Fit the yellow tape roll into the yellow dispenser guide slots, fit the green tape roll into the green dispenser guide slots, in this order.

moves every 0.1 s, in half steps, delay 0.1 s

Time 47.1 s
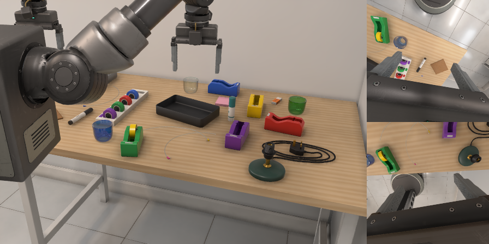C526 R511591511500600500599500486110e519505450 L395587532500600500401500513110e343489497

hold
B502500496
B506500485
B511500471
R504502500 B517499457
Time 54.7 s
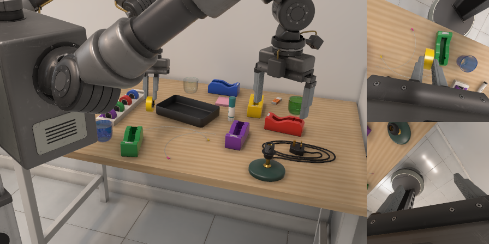C526 R559591442500600500568500426110e527505390 L481623532495597475402500521018e432525572

L502500499 B529498425
B530498425
B530498423
B530498423
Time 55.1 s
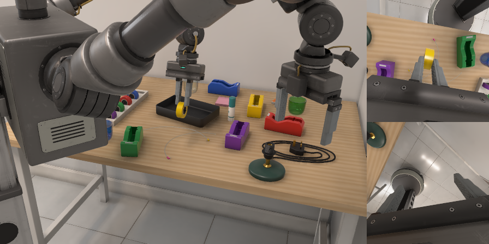C526 R563591414500600500549500413110e519505370 L508623519489597476409500542018e469525569

B529498428
B527498433
B524498440
B520499449
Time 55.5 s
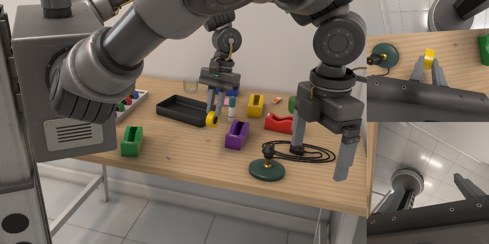C526 R562591391500600500532500405110e512505358 L527623504485597479419500558018e494525562

L496498501 B516499460
R497498503 B512499471
B507499483
R500498504 L498500505
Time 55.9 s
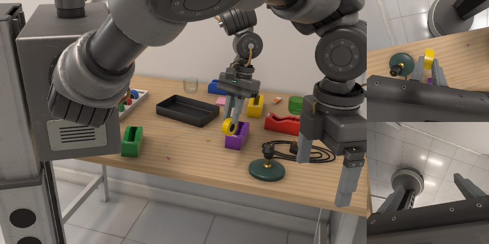C526 R559591377500600500521500402110e504505349 L537623494483597481426500567018e514525553

hold
R499498503
hold
L501500497
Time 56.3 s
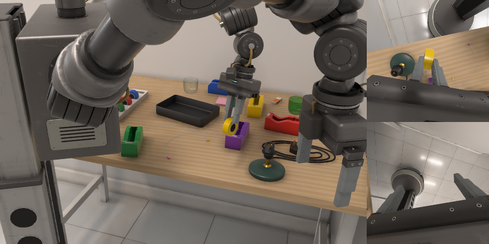C526 R559591378500600500521500402110e504505349 L537623495483597480426501567018e514525554

hold
hold
hold
L506498515500486500500 B500500500
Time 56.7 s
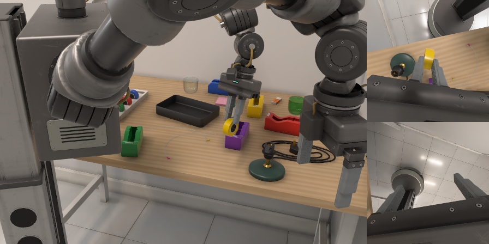C526 R559591378500600500521500402110e504505349 L537623494483597481426500567018e514525554

L511498530500470500500
L521496552500450500500
L525496568500436500500
L529496579500426500500
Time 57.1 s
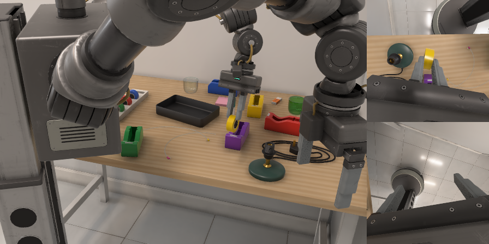C526 R559591377500600500521500402110e504505349 L540622501488597477412500548018e513526560

L530496583500422500500
L532496582500422500500
L535496583500422500500
L533498584500422500500e466506559
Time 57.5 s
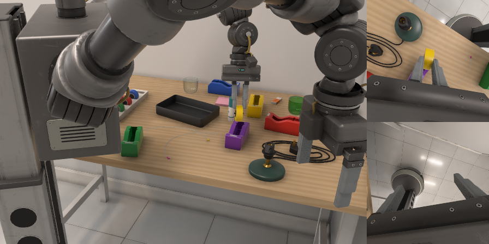C526 R559591378500600500521500402110e504505349 L547622519503596474401500490018e505529580

L534498586500420500500
L532498586502420499500
L532500586502420499500
L532500586500420500500
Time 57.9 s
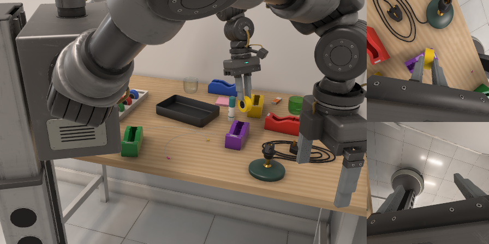C526 R559591378500600500521500402110e504505349 L553622536516597479421500439018e499531590

L532502586500420500500
L531502589500420500500e482504521
L529502590502420499500
L528502588502422499500
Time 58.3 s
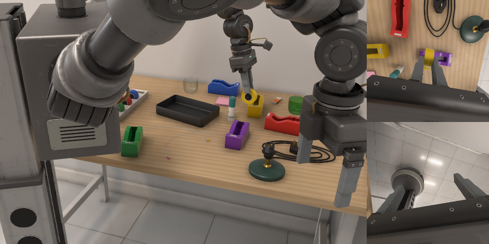C526 R559591378500600500521500402110e504505349 L559622554524597490465500406018e495533595

L528504588502422499500
L529506590500420500500
L528506588500420500500
L526506588500420500500
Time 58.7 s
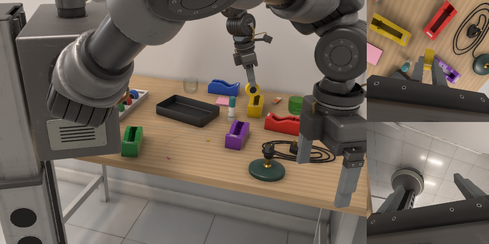C526 R559591378500600500521500402110e504505349 L564623569526597502511499401018e495535596

L525506587502422499500
L526508588502420499500e524512478
L526508588502420499500
L525508585501422502500
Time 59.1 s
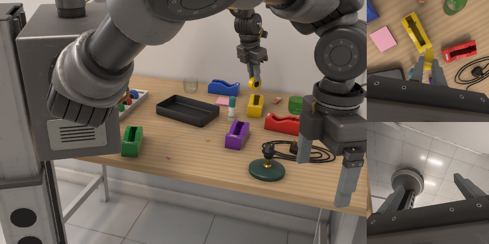C526 R559591378500600500521500402110e504505349 L570624589520597517567500426018e500539593

L522508583501424502500
L520508572502434499500
L518506560502444499500
L511504543502460499500
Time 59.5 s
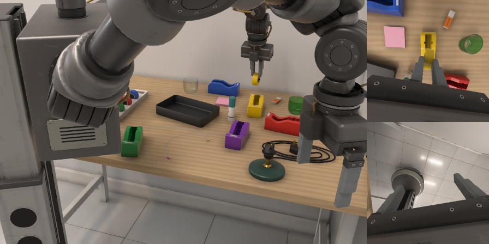C526 R559591378500600500521500402110e504505349 L573626604509597524593500464018e508545585

L508502527500474500500
L505502513502486499500
hold
hold
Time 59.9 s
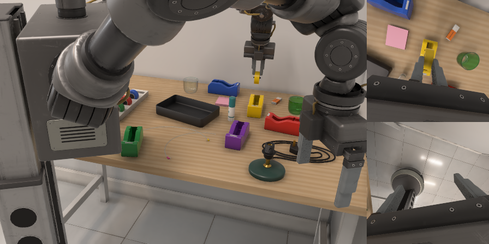C526 R559591378500600500521500402110e504505349 L574627608506596526597500476018e511548581

hold
L504518505
L508538510498502501500
L511560513
L513566512
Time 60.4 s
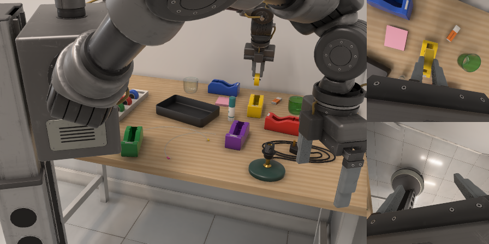C526 R559591378500600500521500402110e504505349 L575630608506597525597500476018e512551580

L507562508499500498500
L501550504
L498538501
L499530498
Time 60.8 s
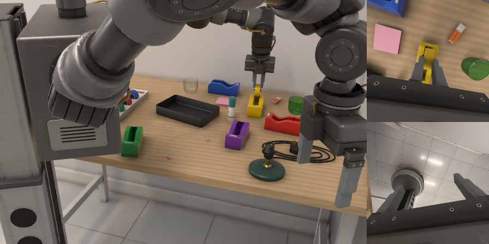C526 R559591378500600500521500402110e504505349 L577643610506597525597500475018e514561579

L502518499
hold
hold
L497498499
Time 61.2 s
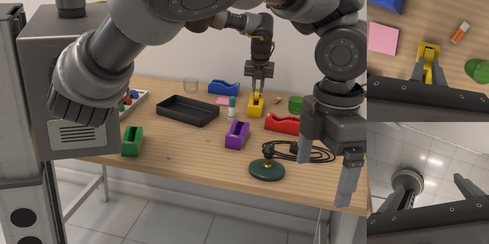C526 R559591378500600500521500402110e504505349 L577646610507597524597500475018e515563578

hold
hold
hold
L500502500
L500504500
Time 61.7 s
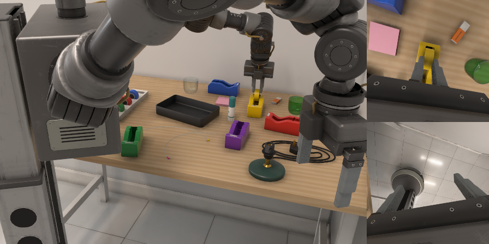C526 R559591378500600500521500402110e504505349 L577646610507597524597500475018e514563579

L502508499503500501500
L502510499
L500512500
L499512503
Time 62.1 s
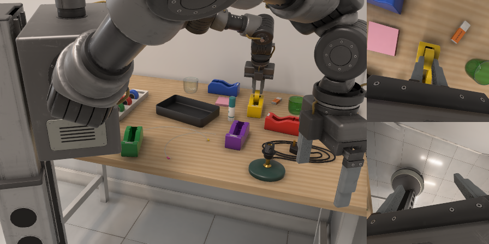C526 R559591378500600500521500402110e504505349 L577648610506597526597500475018e515565577

L499512503
L500512500
L500510500
hold
